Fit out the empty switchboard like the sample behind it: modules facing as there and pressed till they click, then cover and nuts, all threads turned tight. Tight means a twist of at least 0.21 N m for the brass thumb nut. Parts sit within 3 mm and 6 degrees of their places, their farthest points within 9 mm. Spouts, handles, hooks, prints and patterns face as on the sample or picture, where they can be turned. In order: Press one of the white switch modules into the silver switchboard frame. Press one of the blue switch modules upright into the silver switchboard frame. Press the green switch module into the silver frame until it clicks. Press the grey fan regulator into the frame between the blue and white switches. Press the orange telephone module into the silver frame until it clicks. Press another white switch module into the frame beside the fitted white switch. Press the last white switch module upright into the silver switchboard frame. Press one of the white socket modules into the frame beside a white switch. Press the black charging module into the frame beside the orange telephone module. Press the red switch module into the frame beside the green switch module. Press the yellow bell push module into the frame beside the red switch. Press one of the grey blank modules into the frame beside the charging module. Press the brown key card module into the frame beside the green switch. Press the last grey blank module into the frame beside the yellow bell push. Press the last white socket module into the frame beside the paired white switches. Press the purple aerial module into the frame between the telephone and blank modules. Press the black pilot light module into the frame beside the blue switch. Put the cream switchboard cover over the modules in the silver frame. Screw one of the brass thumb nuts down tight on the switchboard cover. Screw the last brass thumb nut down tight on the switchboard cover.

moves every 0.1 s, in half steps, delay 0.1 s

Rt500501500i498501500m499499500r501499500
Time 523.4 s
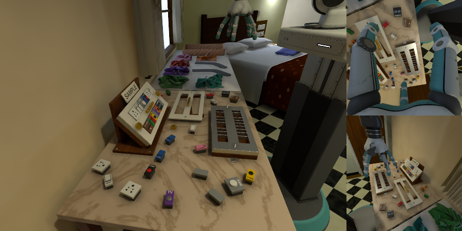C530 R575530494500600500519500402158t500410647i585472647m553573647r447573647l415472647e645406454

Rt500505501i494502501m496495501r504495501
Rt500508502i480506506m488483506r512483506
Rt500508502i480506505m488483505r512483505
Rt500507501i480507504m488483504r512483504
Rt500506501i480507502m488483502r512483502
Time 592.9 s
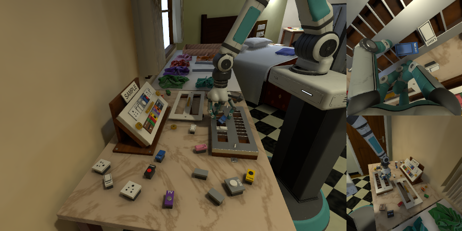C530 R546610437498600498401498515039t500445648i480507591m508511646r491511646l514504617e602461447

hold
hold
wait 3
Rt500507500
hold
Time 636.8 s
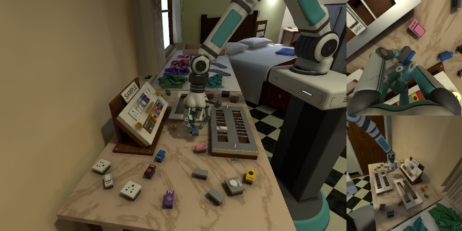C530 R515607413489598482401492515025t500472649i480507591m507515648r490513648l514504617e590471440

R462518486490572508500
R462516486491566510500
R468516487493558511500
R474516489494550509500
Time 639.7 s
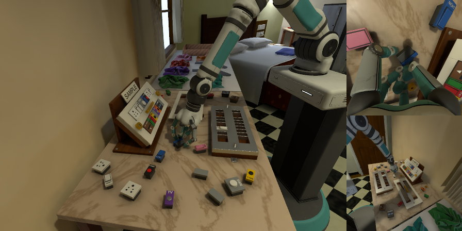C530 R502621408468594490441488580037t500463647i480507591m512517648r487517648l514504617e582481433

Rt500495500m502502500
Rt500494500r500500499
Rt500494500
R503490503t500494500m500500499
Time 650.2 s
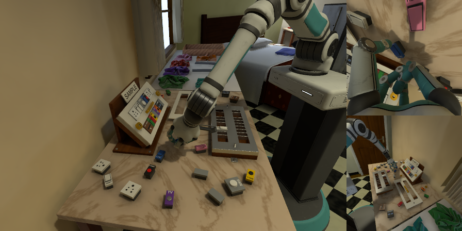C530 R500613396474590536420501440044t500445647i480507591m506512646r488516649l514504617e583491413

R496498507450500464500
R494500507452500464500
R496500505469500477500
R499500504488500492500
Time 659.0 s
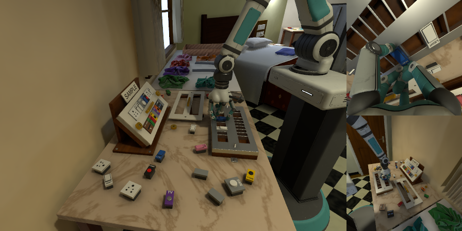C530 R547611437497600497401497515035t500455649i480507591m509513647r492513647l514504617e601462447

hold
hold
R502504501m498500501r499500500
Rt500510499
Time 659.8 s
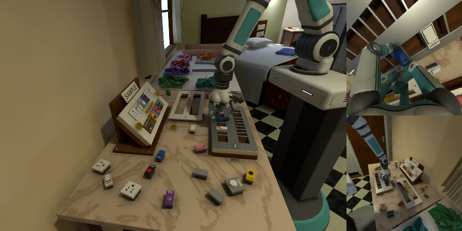C530 R547612437497600497401497515035t500455649i480507591m507514648r491514647l514504617e601462447

R504518501
R504520501
Rm502497498r501496500
Rm504496498r501495500
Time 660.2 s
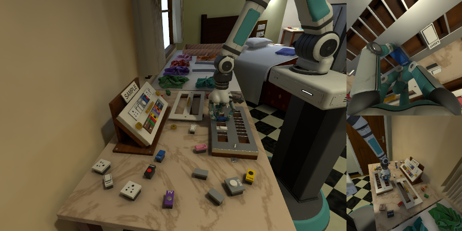C530 R547612437498600496401498515034t500455649i480507591m507513648r491513647l514504617e600462447

Rm505494497r501493499
Rm505491497r501490497
Rm501498500r499498499l501501498
R502510501t500505500
R499502502m500499500
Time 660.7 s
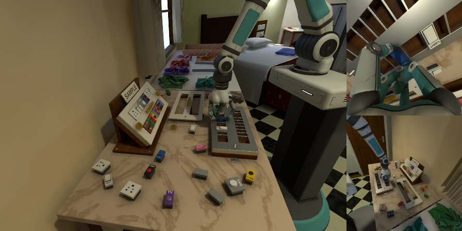C530 R548612437499600496401499516035t500456649i480507591m508514647r492515648l514504617e600462447

R498498501r500498500
R498496501501500504500
hold
R498498501
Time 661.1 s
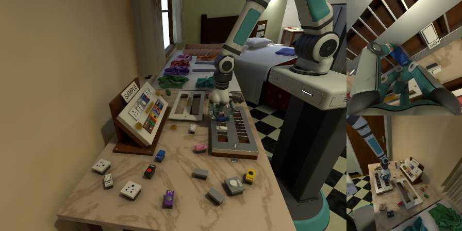C530 R547612437497600497401498515037t500455650i480507591m508515647r492515649l514504617e601462447

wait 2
Rt500496501m501498500r499499500
hold
Rt500496501r498499500
Rt500497500m500499500r499499500
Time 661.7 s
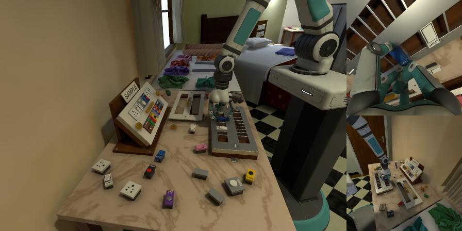C530 R547612437497600497401497515038t500451651i480507591m509513647r491514649l514504617e601462447

Rt500498500m499499500
hold
Rt500498500
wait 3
R498478501499500487500t500482497r502498498l504501496
R498458501499500475500t500480496m499498499
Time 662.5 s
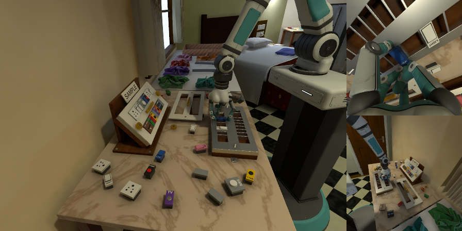C530 R547611437498600497401499515040t500448650i480507591m509513647r490513649l514504617e601462447

R515466500500500471500t500484496r502498498
R534490497502500471500t500500498m499499499
R528510495501500482500t500508500
R509522498t500509500
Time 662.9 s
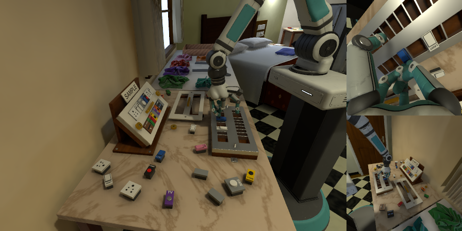C530 R551606436519598497403519516048t500432646i480507591m508511646r492511647l514504618e600462447

R499532504t500506500m501501500
R496540505m502504502r499504502
R499538504t500502500m503509506r498512506
R499530502m502516507r498520508
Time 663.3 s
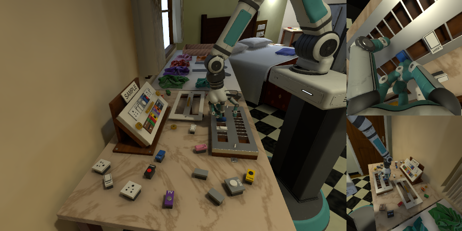C530 R551611436519598497403520516032t500440647i480507591m506501639r494500640l514504618e596465446

R504522501m501522508r500523508
R508514500m500523509r500523509
R508490500m500523508
R506468500
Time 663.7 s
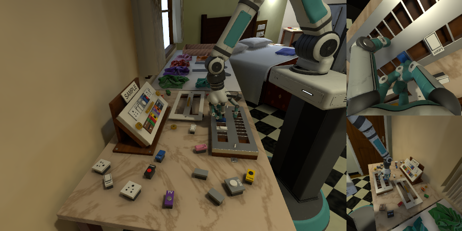C530 R552611436520598497403520516036t500441647i480507591m506507642r494506642l514504618e595466446

R500472500t500502500m502500503r497502504
Rm502491500
R501496502m501490499r499492498
Rt500500499
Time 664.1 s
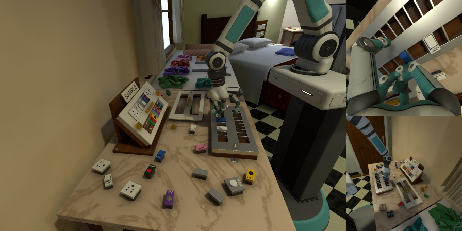C530 R552607436520598497403520516045t500442647i480507591m509514647r491514648l514504618e599463447

R501498504499498502500t500498500r501498499
R495498511499494502500t500498500
R485496525499486502500
R467494551499470502500
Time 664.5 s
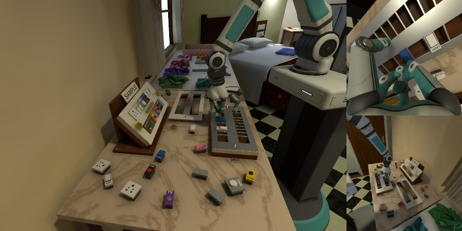C530 R551606438519598498403519512043t500441646i480507591m509511647r492512647l514504618e599463447

R450492578499452504500
R436494599500440506500
R431496610500436506500
R428498611498432506500
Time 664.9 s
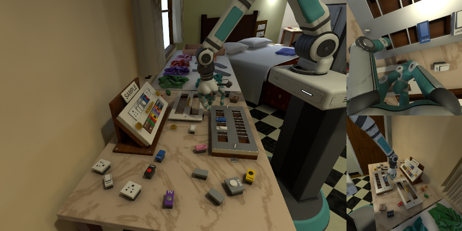C530 R539605456516599503405516474042t500441646i480507591m509511647r492511647l514504618e596465453

R428498613498430508500
R428500613498432508500
R428502613496432505500
R426506613496432505500
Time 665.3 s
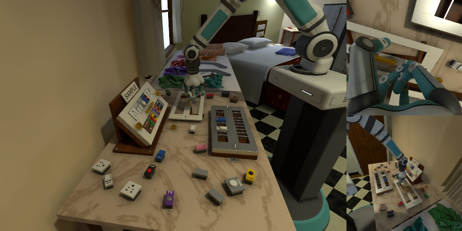C530 R522605481509599507430511430042t500441646i480507591m509511647r492511647l514504618e589471462

R426510613496432505500
R426514613495430505500
R426514613495430505500
R428512611495434503500
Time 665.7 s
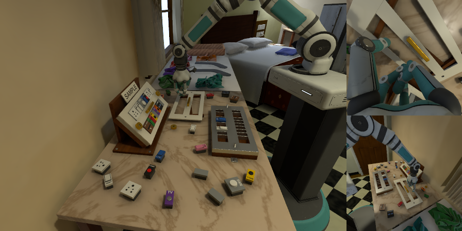C530 R505608506503600505475505403042t500441646i480507591m509511647r492511647l514504618e581482475

R432512606495436503500
R439512593495442503500
R444512582496450501500
R459510561498462501500
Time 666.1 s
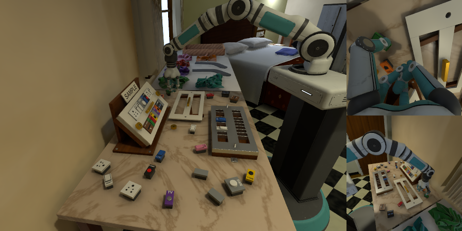C530 R490611528501600501521501402042t500441646i480507591m509511647r492511647l514504618e574500487

R475508537499476502500
R489500518499488502500
R496498505
hold
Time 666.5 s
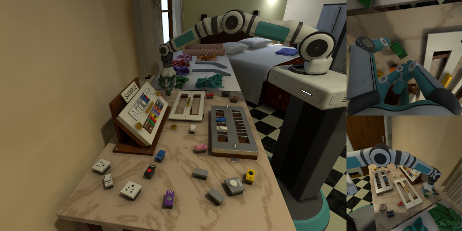C530 R485613536500600499537499407042t500441646i480507591m509511647r492511647l514504618e570514492

R503498497502500501500
hold
Rt500501500l502501496
R501506498
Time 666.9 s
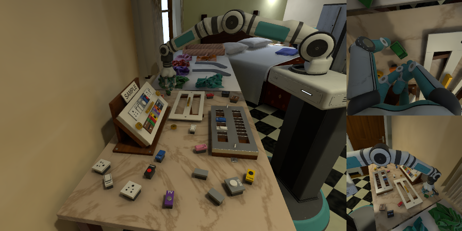C530 R485613536500600500537500407042t500441646i480507591m509511647r492511647l514504618e570514492

R501522498
R502528499
R502522499
R502510499
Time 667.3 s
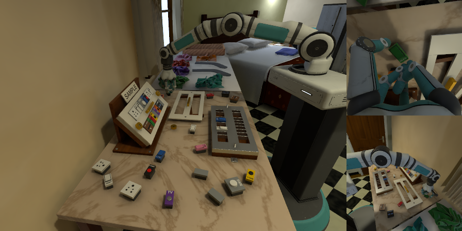C530 R485618536500600500537500407042t500441646i480507591m509511647r492511647l514504617e570517493

hold
R502498499
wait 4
R504496495
hold
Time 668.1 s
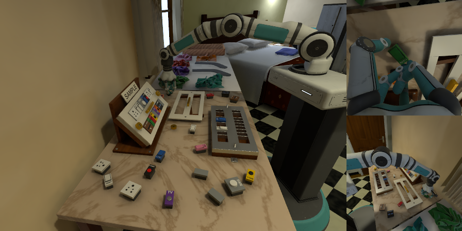C530 R485619536500600500537500407042t500441646i480507591m509511647r492511647l514504617e569518493

hold
hold
Rt500506500
hold
Rt500506500
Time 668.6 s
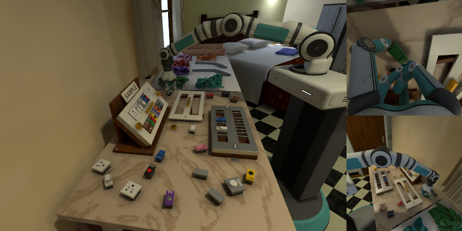C530 R485619535500600500537500407040t500444646i480507591m509511647r492511647l514504617e569517492

Rt500505500
Rt500505500
Rt500505500
Rt500505500
Rt500506499m499500500
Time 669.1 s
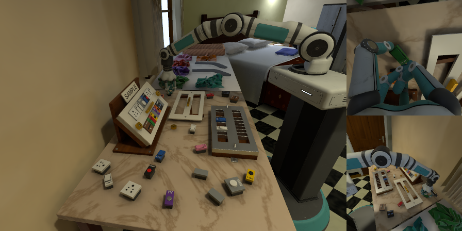C530 R485619535500600500537500407036t500451647i480507591m509512647r492512647l514504617e569517492

Rt500507499
Rm499499500
Rt500507499m499497499r499499499
Rr499498499
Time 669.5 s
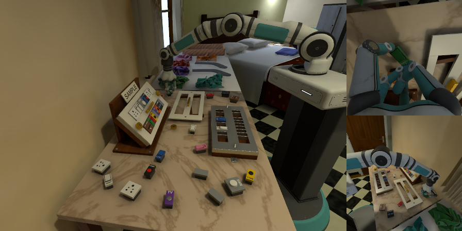C530 R485619535500600500537500407036t500453647i480507591m508513647r491513647l514504617e569517492

R503496497t500511498m500495498r499496498l503502495
R509488488500506500500t500512498m500493497r500494498
R517478476500512500500t500513497r501493497
R530464452500522500500t500514496m501491496r501492497
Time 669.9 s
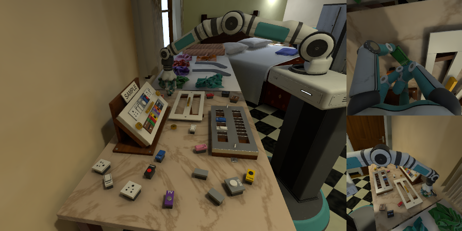C530 R486617534500600500534500406035t500455647i480507591m508513647r491513647l514504617e570515492

R544454429500532500500t500515496m500490496l503501496
R556448409500542500500r500492497
R566448396500548500500
R570452388498552499500
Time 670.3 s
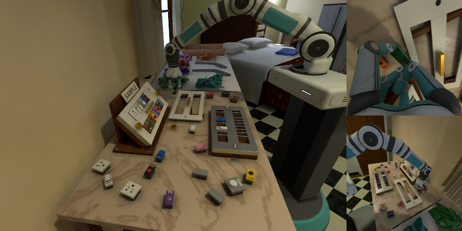C530 R496608517500600500507500400035t500456647i480507591m509513647r491513647l514504617e575494484

R572458387498554499500
R573472385499554498500
R573486385499554498500
R573496385499554498500
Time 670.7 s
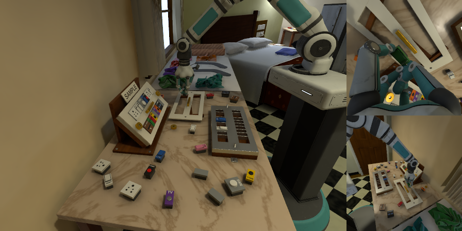C530 R512600492500600500467500406035t500456647i480507591m509513647r491513647l514504617e587474471

R573498385498556499500
R571498384498556499500
R571498384498554499500
R572500387499554498500
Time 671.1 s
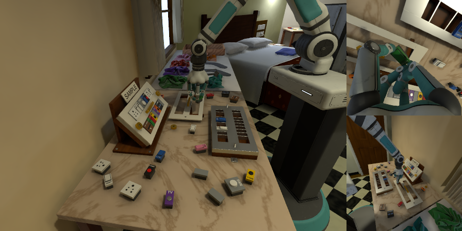C530 R528600466499600500431500428035t500456647i480507591m509513647r491513647l514504617e597464460

R572500387499554498500
R570498386498554499500
R570498386498554499500
R572502387498554499500
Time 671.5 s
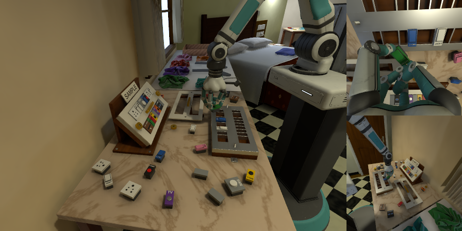C530 R544600440500600500407500462035t500456647i480507591m509513647r491513647l514504617e607459450

R570506386498554499500
R564508395498552499500
R556512407498546499500
R543512433496532499500
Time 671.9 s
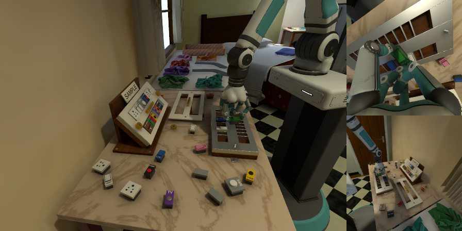C530 R558602416499600501400499502035t500456647i480507591m509513647r491513647l514504617e614456441

R525508461496518499500
R511504482498510499500
hold
hold
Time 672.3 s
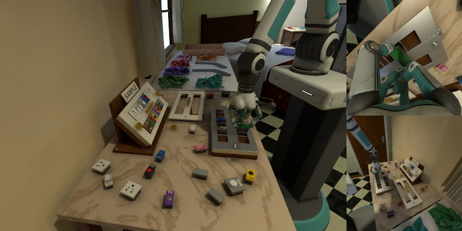C530 R564604408499600500401499515035t500456647i480507591m509513647r491513647l514504617e615457436

hold
hold
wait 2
R499498504
hold
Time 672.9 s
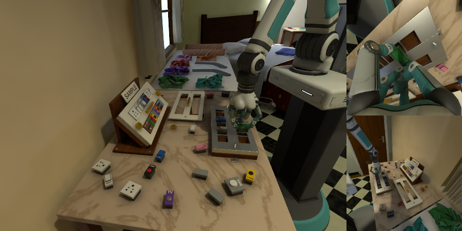C530 R563604408500600500401500515035t500456647i480507591m509513647r491513647l514504617e614457436

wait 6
R501500502
R503506505
R505510505498500501500
R505516504
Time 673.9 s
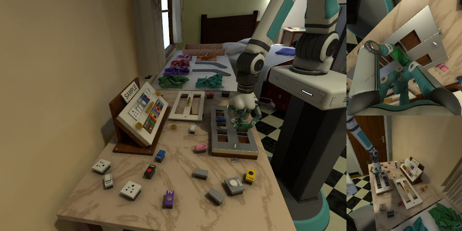C530 R563604409500600500401500515035t500456647i480507591m509513647r491513647l514504617e614457436

R503520503
R501518502
R501514502
R501512502
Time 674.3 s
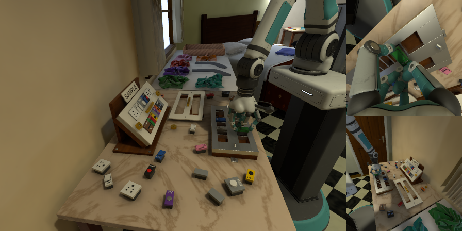C530 R564608409499600499401499515035t500456647i480507591m509513647r491513647l514504617e611459435

R501510502
R499510502
R501512502
R501512502
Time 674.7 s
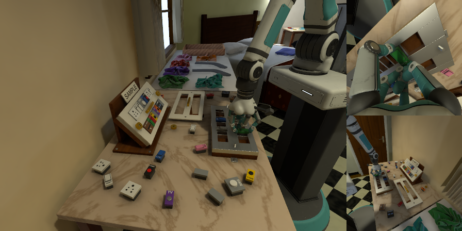C530 R564610409499600499401500515034t500455647i480507591m508513647r491513647l514504617e609460434

hold
hold
R499500502m500498500r501498500l501501498
R499498502t500509498m500499500r500499500
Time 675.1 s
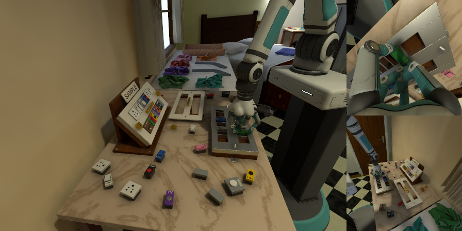C530 R564611409499600499401500515035t500456647i480507591m509513647r491513647l514504617e608460433

hold
hold
Rt500497500m502500500r498499500
Rt500495501
Rm501500500r499500500
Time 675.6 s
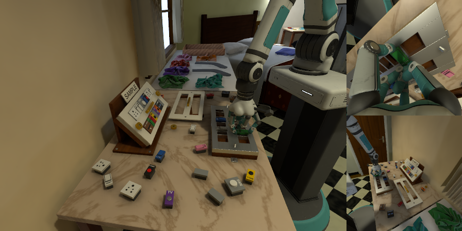C530 R564611409499600499401500515038t500454647i480507591m509515648r491515648l514504617e609460434

R501498502t500495501
Rt500497500
R501498502
Rt500498500
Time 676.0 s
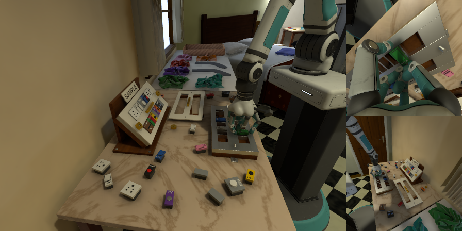C530 R563611409499600499401499515042t500448648i480507591m510515648r490515648l514504617e609460434

Rt500498500
hold
Rt500498500
Rt500498499
hold
R501494502501500498500t500495499l504501495
R497478503499500489500
R498462501498500479500
